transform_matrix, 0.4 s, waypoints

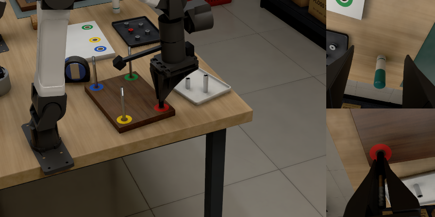R 344 -318 53, 6 0 -100, -4 100 0, 11. L 398 294 122, -2 -5 -100, 4 100 -5, 75. Camera -127 -1314 752, 36 75 -56, 89 -45 -2
right matrix: -0.997 -0.044 0.061 0.344 -0.044 0.999 0.003 -0.318 -0.061 0.001 -0.998 0.053; gripper: 0.011
left matrix: -0.999 0.036 -0.017 0.398 0.037 0.998 -0.054 0.294 0.015 -0.055 -0.998 0.122; gripper: 0.075

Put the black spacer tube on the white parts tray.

right matrix: -0.996 -0.045 0.073 0.350 -0.046 0.999 0.001 -0.314 -0.073 -0.003 -0.997 0.164; gripper: 0.008
